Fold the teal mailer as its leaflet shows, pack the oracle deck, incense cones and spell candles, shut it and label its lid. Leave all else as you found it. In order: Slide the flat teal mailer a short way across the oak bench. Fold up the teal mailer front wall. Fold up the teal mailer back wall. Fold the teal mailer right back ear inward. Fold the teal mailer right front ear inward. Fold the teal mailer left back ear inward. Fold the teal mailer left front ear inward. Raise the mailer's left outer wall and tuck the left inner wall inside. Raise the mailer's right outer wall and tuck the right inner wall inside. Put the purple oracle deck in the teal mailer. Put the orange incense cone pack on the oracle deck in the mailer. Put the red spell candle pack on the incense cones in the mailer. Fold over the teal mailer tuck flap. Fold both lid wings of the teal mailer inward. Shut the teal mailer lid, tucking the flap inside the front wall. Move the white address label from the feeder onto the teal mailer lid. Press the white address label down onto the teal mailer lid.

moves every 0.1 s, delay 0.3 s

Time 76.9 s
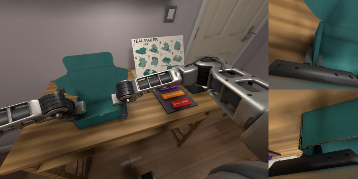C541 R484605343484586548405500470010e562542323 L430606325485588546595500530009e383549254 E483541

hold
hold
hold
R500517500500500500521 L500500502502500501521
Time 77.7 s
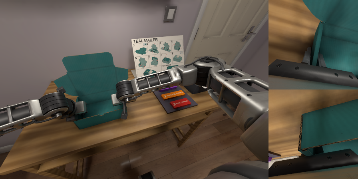C541 R484606342485587546405500470029e562542323 L430605325485588546595500531030e383549254 E483541

R506453504500504501540 L498453491499495497500
R515449509498509502540 L494445490497491493500
R529458516495518503533 L487448491494483487500
R542471522491525505500 L480457493492477482500
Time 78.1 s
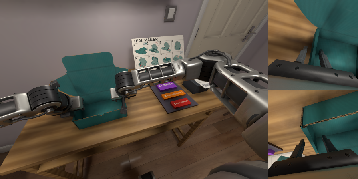C541 R484594342486587547404500471071e563537323 L431594323486587547595499531040e382545253 E483541

R548484527490529505500 L477465496491474480500
R550491528490531505500 L477470498491473480500
R550496527490532505500 L478474500491473481500
R550499526490531505500 L480476503490473481500
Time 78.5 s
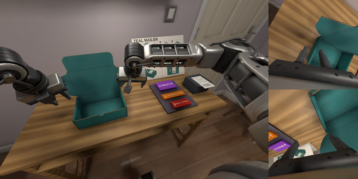C541 R499578350493591542400492501104e572529321 L424573319493593536581484556040e379536249 E483541

R549502526489531505500 L483478507490473482500
R549505527489531505500 L485480511490473484500
R548510527490531505500 L488482516489472486500
R548515526490531505500 L490483521487471486500
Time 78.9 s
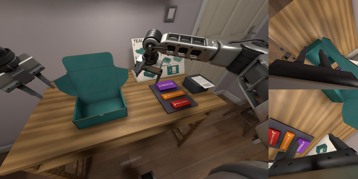C541 R520576362503596528413489547104e583529317 L415561320510597523545476586040e378533247 E483541

R546524525491529505500 L493485524487472487500
R542530523492527505500e500507501 L494486524487473488500
R533528518493522504500e496507502 L495489520489477491500e516486520
R523521513496515502500 L496493515492484494500e513489514
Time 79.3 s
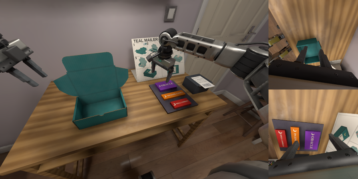C541 R541581373504599510445494583104e588532315 L410553327524596512501488599040e382529255 E483541

R511512506498507501500 L497496508497491497500
R503504502
hold
L500500500
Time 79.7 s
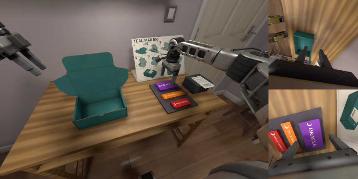C541 R554592380500600500471500596104e587535315 L408549335533594506471504596040e389524264 E483541

hold
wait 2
R501500499
hold
hold
